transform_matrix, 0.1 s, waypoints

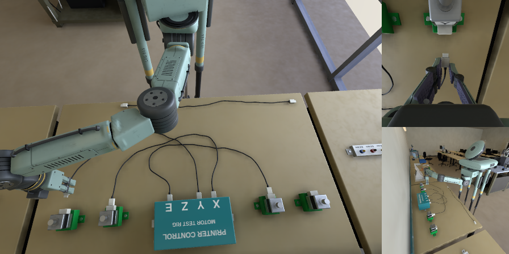R 593 -521 65, 2 -4 -100, -27 -96 3, 16. Base. Camera 791 -156 711, -39 15 -91, 32 95 1
matrix: 0.963 -0.271 0.019 0.593 -0.270 -0.962 -0.041 -0.521 0.029 0.034 -0.999 0.065; gripper: 0.016
base: 0.000 0.000 0.000

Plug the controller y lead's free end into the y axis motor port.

matrix: 0.967 -0.253 0.001 0.614 -0.253 -0.967 -0.008 -0.527 0.003 0.008 -1.000 0.057; gripper: 0.000
